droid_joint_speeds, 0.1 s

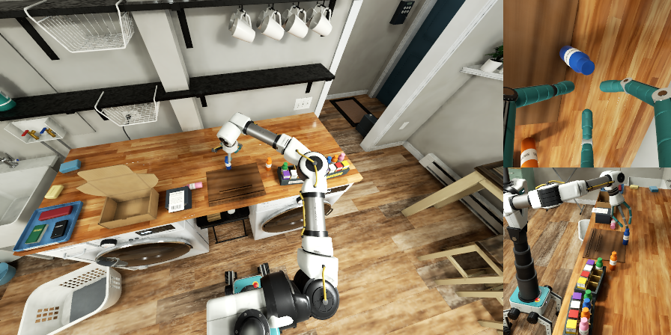R joints 113 18 -103 67 -87 76 -117, 722 -15 1190, 43 0 -90, 87 -25 42, 39, tips 0 -26 200, 23 13 200, -23 13 200. Torso joints 418. Camera 60 -19 1935, 58 -10 -80, -18 -98 0

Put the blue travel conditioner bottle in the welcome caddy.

[-0.04, -0.07, 0.00, -0.05, -0.04, -0.06, 0.01, 0.78, 0.000, 0.000, 0.000, 0.000, 0.000, 0.000, 0.000, 0.000, 0.000, 0.000]
